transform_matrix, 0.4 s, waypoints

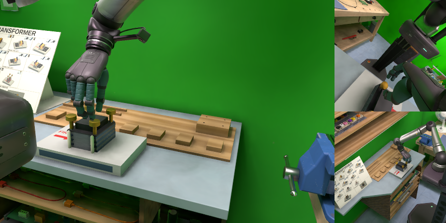R 409 1 134, 1 0 -100, -100 -9 -1, 34, tips 15 23 124, 23 71 126, 6 71 125, -10 40 66, -22 40 59. Base. Camera -103 -341 361, 89 29 -34, 33 -94 6
matrix: 0.090 -0.996 0.006 0.409 -0.996 -0.090 0.004 0.001 -0.003 -0.006 -1.000 0.134; gripper: 0.034; thumb: 0.015 0.023 0.124; index: 0.023 0.071 0.126; middle: 0.006 0.071 0.125; ring: -0.010 0.040 0.066; little: -0.022 0.040 0.059
base: 0.000 0.000 0.000

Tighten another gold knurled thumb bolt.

matrix: 0.868 -0.497 0.004 0.421 -0.497 -0.868 -0.003 0.011 0.005 0.001 -1.000 0.136; thumb: 0.014 0.022 0.124; little: -0.021 0.039 0.060
